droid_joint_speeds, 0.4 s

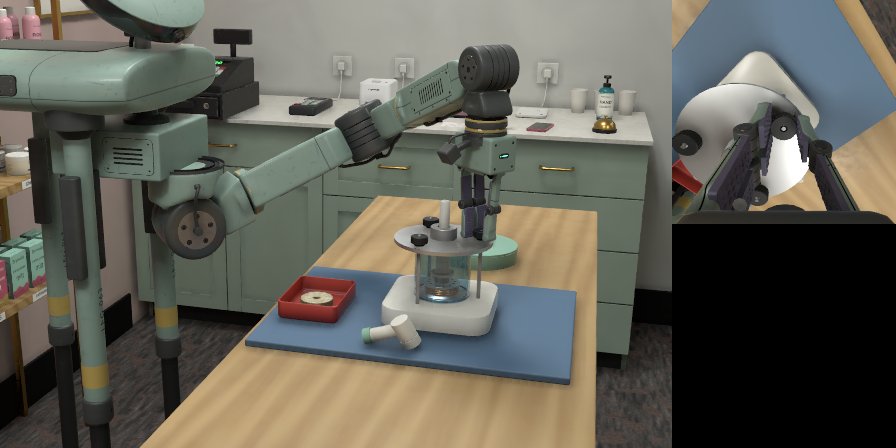R joints -40 112 69 81 71 112 83, 741 -42 166, 1 1 -100, 74 -67 0, 23. Torso joints 603. Base. Camera 879 -1407 564, -25 93 -28, 96 27 0

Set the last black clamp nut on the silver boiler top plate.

[-0.03, 0.04, 0.03, 0.02, -0.04, -0.06, 2.01, 0.72, 0.000, 0.000, 0.000, 0.000]
